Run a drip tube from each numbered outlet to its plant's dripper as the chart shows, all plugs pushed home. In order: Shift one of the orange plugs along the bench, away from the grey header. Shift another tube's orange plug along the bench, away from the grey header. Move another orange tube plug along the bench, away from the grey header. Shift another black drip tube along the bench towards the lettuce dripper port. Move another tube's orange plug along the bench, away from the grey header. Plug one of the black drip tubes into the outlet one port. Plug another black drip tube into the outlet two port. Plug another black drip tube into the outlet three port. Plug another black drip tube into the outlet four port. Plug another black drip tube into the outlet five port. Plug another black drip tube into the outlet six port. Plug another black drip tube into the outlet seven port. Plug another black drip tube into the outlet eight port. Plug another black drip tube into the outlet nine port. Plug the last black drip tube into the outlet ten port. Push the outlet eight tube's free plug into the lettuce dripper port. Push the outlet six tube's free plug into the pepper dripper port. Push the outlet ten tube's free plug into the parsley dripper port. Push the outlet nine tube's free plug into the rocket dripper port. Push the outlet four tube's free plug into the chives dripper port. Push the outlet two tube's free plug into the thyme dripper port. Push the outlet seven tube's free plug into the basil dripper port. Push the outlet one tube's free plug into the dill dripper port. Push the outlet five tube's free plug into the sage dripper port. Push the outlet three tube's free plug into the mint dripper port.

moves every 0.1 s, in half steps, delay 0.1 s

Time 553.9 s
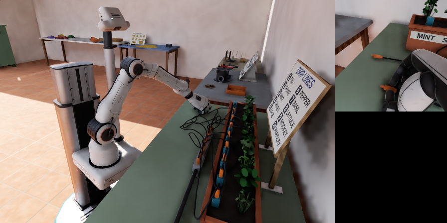C525 R569655595519586548593500463000t525551654i526582656m509561605r486557594l470556585e456559509

Rt499503500i500495500
Rt499500499i500499499
Rt500504498i501496497m500500497r500500497l500500497
Rt501508496i502492495m500499495r500500496l501500496
Rt501509496i502491495r500500496
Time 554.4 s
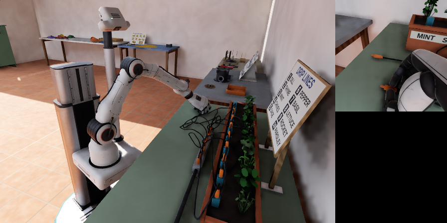C525 R569655595519586548593500463000t525552654i526580656m509562604r486557592l470556583e456559509

R500492498t501510496i501491496m500500495r500500496l501501496
R500482498t500506498i500494498m500500495r500500496
R500472500t500503499i500497500r500500496l501501497
R498468500m500500496r500501496l500501497
R498464498m500500496r500501496l500501497
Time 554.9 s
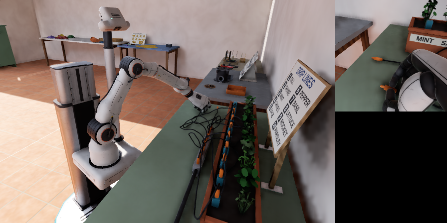C525 R569650595519586548593500463000t525553654i526579656m509561596r486557586l470557577e455558508

R498464498t501505498i501496498m500500496r500501496l500501497
R500470498m500501496r499501496l500501497
R500480500
R500488500
Rm500502498r500502498l500501499
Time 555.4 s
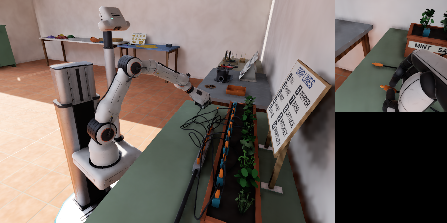C525 R569644595519586548593500463000t525553654i526579656m509562590r486559581l469559573e453556506

R498498498
hold
R498494498
R500474498
R500450498
R507428487491494504500i501495498r499501500
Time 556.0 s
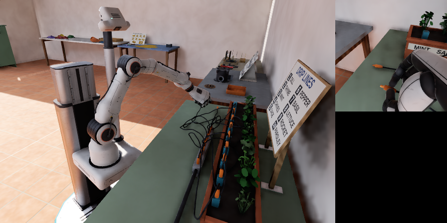C525 R570638595519586548593500463000t525553654i526579656m509564589r486560579l469560572e452555505

R515422477480488508500
R526430464472482508500t501506498
R529446459465476511500t501507497i501494497
R530454455461474510500t501508496i501493496
R530454455460474508500t501509496i501491496
